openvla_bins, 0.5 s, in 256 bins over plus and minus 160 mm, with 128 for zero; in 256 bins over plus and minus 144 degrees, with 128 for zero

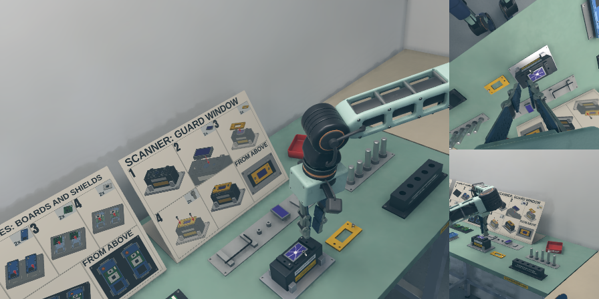R 191 170 867, 7 74 67, -91 33 -27, 20. Camera 793, -16 -80 -57

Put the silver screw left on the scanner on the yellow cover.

108 147 122 119 100 100 36
